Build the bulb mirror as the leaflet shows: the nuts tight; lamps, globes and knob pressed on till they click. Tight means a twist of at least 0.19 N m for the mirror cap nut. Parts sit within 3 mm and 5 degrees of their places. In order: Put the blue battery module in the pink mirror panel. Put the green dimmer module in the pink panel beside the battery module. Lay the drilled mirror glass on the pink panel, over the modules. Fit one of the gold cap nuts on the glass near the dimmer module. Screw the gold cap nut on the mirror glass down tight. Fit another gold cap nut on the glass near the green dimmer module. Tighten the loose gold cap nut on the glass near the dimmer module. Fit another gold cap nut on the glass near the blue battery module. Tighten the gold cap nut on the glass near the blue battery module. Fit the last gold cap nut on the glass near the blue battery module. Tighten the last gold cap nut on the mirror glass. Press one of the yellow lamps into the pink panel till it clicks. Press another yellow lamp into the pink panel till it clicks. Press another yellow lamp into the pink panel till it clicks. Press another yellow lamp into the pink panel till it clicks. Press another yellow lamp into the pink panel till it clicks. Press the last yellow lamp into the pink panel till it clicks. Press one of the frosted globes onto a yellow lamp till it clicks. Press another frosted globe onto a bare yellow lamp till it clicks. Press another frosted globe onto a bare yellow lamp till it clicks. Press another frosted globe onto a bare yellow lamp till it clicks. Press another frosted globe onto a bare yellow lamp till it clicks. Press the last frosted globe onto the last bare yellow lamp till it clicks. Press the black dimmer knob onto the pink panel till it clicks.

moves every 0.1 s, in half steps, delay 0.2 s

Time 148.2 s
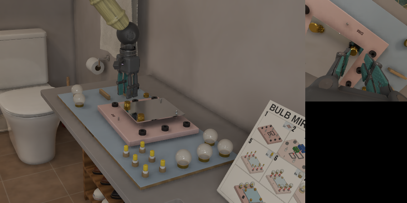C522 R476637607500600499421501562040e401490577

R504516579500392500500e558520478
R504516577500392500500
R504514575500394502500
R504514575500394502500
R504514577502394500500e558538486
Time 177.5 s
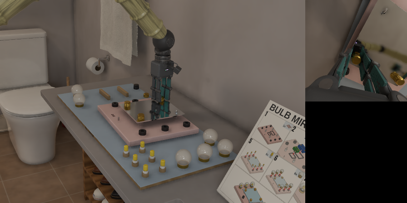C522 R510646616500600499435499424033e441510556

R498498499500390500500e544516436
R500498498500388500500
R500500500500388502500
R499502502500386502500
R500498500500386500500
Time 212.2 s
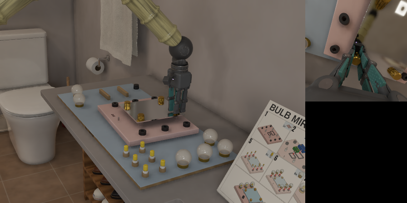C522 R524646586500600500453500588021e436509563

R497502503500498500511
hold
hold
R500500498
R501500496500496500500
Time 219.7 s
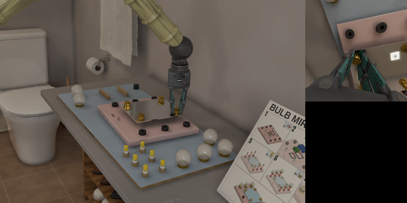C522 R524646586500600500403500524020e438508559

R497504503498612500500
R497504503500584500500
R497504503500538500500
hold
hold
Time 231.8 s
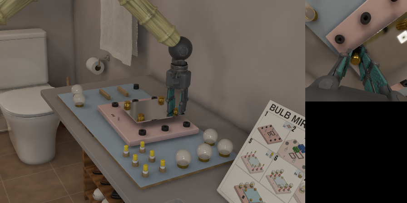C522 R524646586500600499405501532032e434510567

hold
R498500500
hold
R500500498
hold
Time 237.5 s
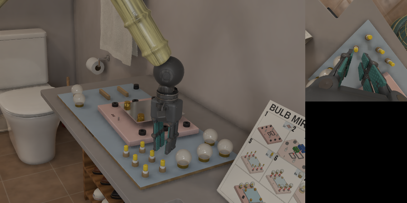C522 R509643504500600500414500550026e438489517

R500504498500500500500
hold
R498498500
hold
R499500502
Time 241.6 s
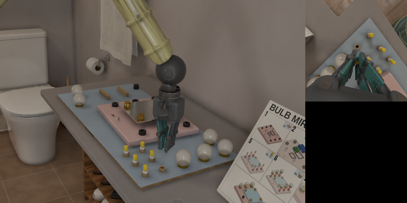C522 R512641510500600499413500550007e437490522

R533500603
R533500603
R533500605
R536498607
R535498605e504534550
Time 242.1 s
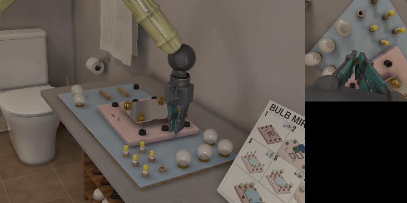C522 R522640540499600499413500550007e437498545

R532498599
R527500588
R523504573
R516512548
R508518523
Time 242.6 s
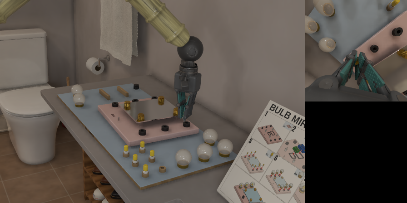C522 R531640567499600499413500550007e438507558

R501514506
hold
hold
hold
hold
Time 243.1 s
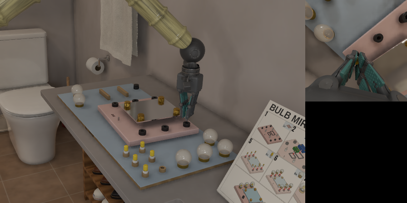C522 R532643571500600499413500550007e439510560

hold
R500498498
R500498498
hold
hold
hold
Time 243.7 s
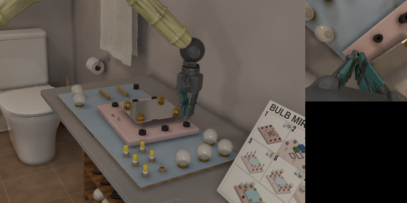C522 R533643571500600499413500550007e439510559

hold
R500504500
R500510502
R501516504
R500518502
R500520500
R498526500
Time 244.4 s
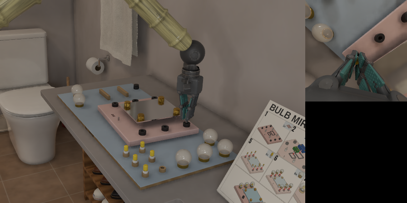C522 R533646571500600499413500550007e440512560

R500526502
R499524502
R499526502
R498524500
R498510500
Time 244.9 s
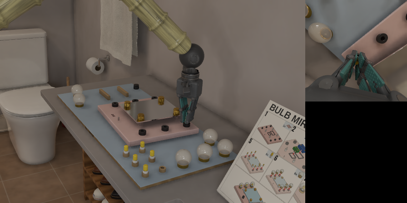C522 R533648571500600499413501550007e441514561

R498496500
R499492502
hold
hold
R498492500500500500513
hold
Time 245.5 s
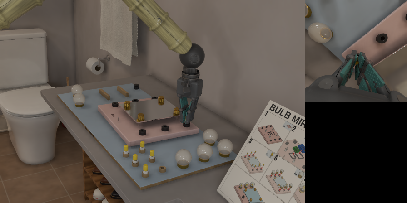C522 R533648571500600499413501550007e441513560

R499492502
R500498500
R500488498
R499464496
R491448488500500500506
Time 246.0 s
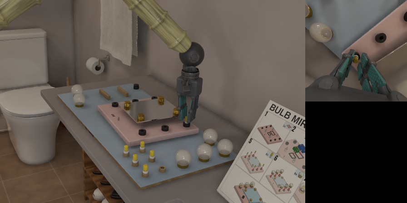C522 R533647571500600499413501550020e440512560

R481450472
R469470448
R458492426e487454454
R450506411e491456447
R444508404
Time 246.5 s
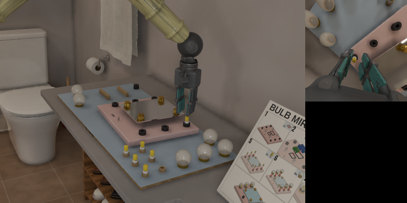C522 R528637563500600499413501550026e435501554

R444508404
R444510404
R444510402
R444510402
R448508410
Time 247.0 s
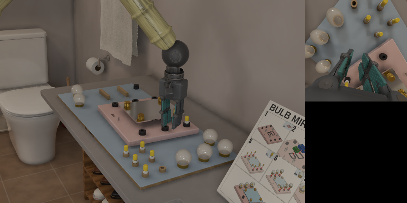C522 R513640537500600499413500550026e433491538

R454508420e498478441
R467512440e503488454
R480520466e509502477
R491520488e511508493
R498510499e506506501
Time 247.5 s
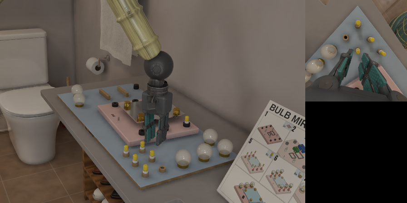C522 R502643516500600500413500550026e433487525

Re501502504
hold
hold
hold
R500500502
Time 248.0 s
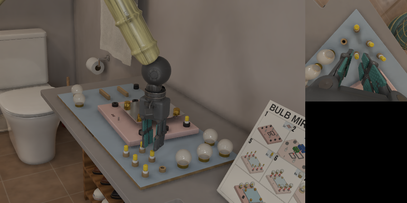C522 R501645516500600499413500550026e434488525

hold
hold
hold
R499518502
R499538504
R499544504
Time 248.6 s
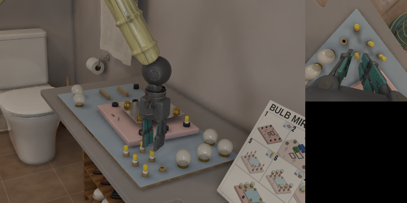C522 R501646516500600499413500550026e435488526

R501534504
R499518502
R498506500
R498500500
hold
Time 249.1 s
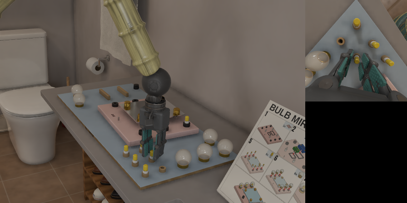C522 R501654517500600499413500550026e439493526

R500498500500498500474
hold
hold
R500500502
R500496502
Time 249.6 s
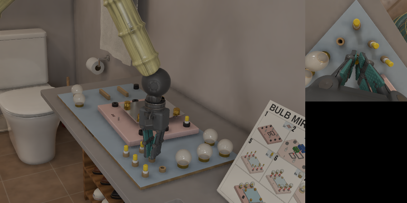C522 R501654517499600499413500549008e439493526

R500478502
R501454506
R504434518
R506430535
R513444563
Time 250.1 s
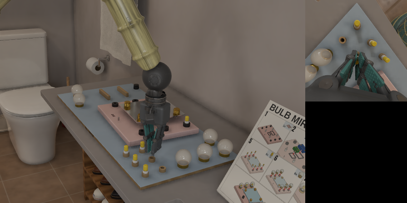C522 R502646518500600499413500549007e434488527

R520466584500502500500
R527488596e491512558
R526500601
R527502603
R525504603
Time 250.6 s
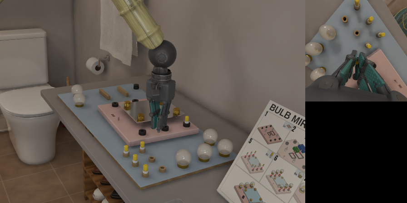C522 R507638540500600499413501550007e429489542

R522506591
R517512570
R512520540
R504524518
R499516504
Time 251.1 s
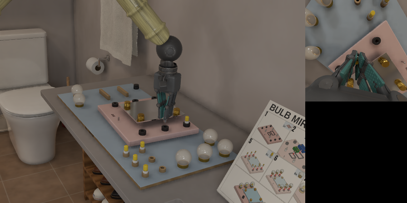C522 R513641561500600499413501550007e429496556

hold
hold
hold
R500500500
R501500498
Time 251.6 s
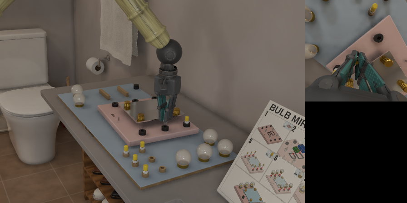C522 R512643561500600499413501550007e430497556

R501500498
hold
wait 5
R499500502
R499498504
hold
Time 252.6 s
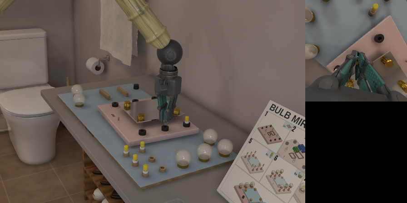C522 R513643561500600499413501550007e430497556

hold
R498500500
hold
hold
R500504500
R498508499
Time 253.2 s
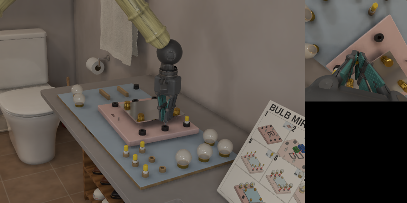C522 R513643562500600499413501550007e430497556

R498516499
R500520500
R500522500
R498524500
R500524500
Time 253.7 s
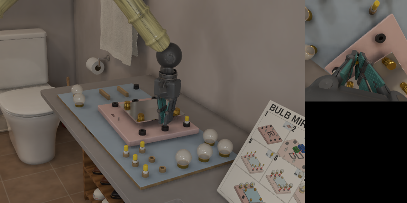C522 R513647561500600499413501550007e432500557

R500526500
R500528500
R500524500
R500510500
R500496500e498494492
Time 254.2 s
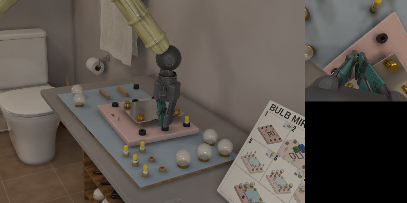C522 R512648561501600499413501550007e433500557

R500494500
R500492500
hold
R500492500
R500492500500500500513
hold
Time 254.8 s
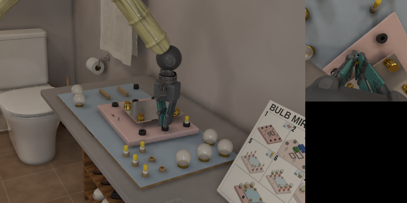C522 R513648561500600499413501550007e433500556

hold
hold
R498498500
R498480500
R497456497500500500506
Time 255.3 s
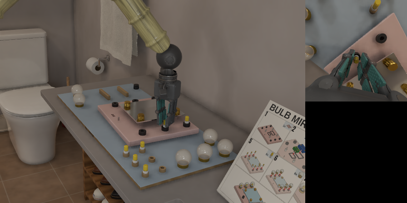C522 R513647561500600499413501550020e432499556

R494438485500502500500
R491436469500504500500
R487454444500508500500
R481478420500512500500
R477500405500514502500
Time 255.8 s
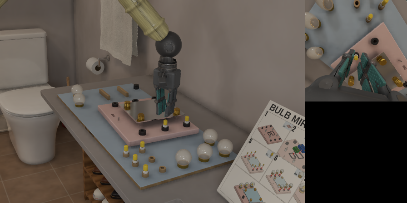C522 R511634554500600499415501552020e425490551

R476512399499516502500
R474518399498516500500e510488448
R474518401500514500500e511488444
R474516399500514500500e514490445
R474516399498516500500e514492447
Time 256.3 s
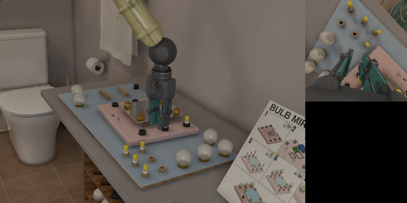C522 R504636528500600500423500564026e427486537

R474518399498516500500e514496445
R474518399498516500500
R476516409500514500500
R481516428500510500500
R489520455498506500500
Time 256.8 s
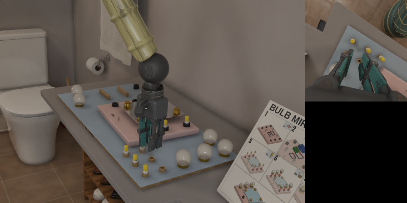C522 R498641504500600500432500573026e430485525

R495522479498504500500
R499514496
R498504500
hold
hold
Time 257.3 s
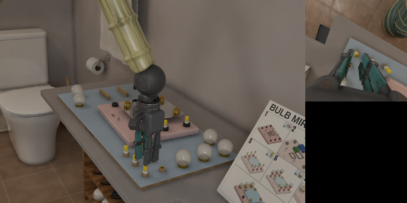C522 R496645495499600500435500576026e434486518

hold
R500500502
hold
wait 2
R500518500
R500538500
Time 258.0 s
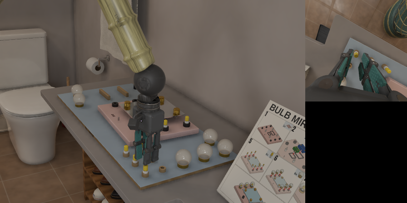C522 R496645495500600499435500576026e434486518

R500544500
R500534500
R499518502
hold
hold
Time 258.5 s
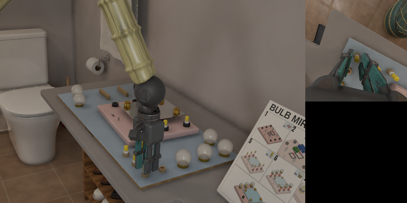C522 R496654495499600499435500576026e440492517

R500498500500500500474
hold
hold
R498500500
R498496500
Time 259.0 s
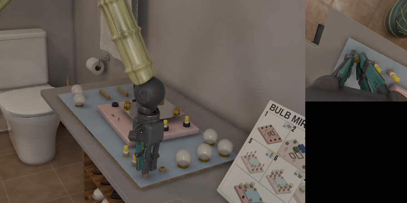C522 R496654495499600499435500576012e440492517

R498478500
R499456504e473472507
R498436517500498498500e457464518
R496430536e451462534
R494444563498494500500e454472550
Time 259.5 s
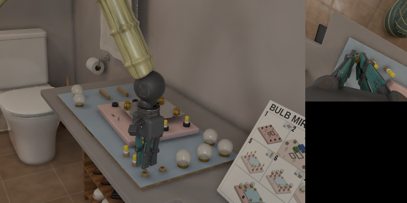C522 R496646497500600499435501576012e434486518

R496464585499492502500e463484558
R493486598500492502500e472496564
R492498603502492500500e480502562
R492502605502490500500e481504560
R493502607500490500500e481506558
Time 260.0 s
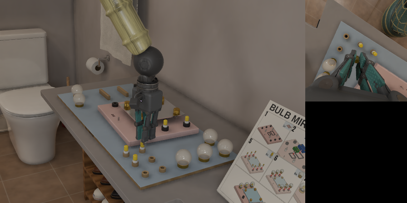C522 R495638519500600499430501572012e425483534

R493502607500490500500e481508558
R492504603502490500500
R493506590502492500500
R494510571502494500500
R498518542
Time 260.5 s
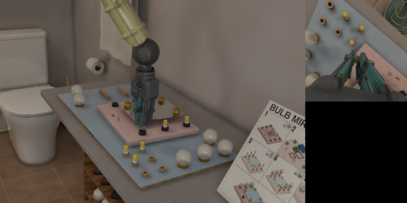C522 R493639546500600498424501565012e419485551

R498524517
R499518504
R500506500
hold
hold
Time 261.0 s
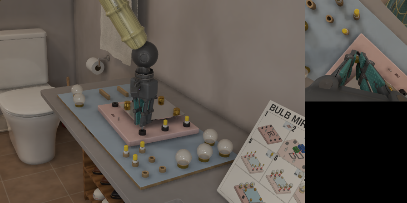C522 R492643552500600499423501564012e421488554

hold
hold
R500500498
hold
R500500498
hold
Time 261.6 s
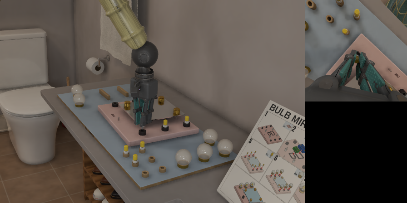C522 R492643551500600499423501564012e421488553

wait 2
R501502504
R502506510
R502512508
R501514504
R500510500
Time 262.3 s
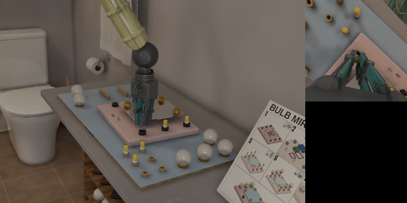C522 R493645552500600499423501564012e422489554

hold
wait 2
R500504500
R500502498
hold
R500502498
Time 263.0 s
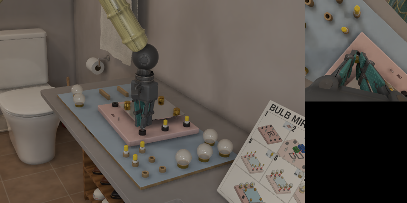C522 R493645552500600499423501564012e422490554

R498500499
hold
R500502500
R500504500
R500504500
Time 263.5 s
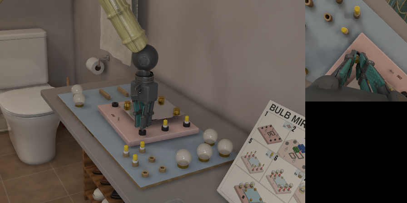C522 R493646552500600499423501564012e423490554

hold
R500500502
hold
hold
R498498500
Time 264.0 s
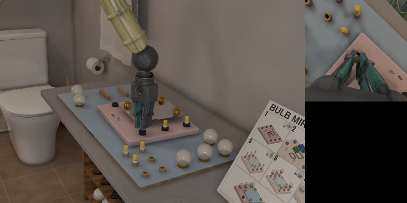C522 R493647552500600499423501564011e423490554

hold
R498498500
R498498500
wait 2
R500502500
R500502500500500500510
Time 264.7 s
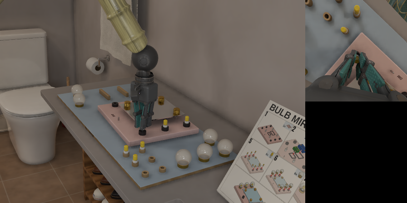C522 R493646552500600499423501564011e423490554

R500502500500500500506
hold
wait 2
R498498499
R495498497
hold
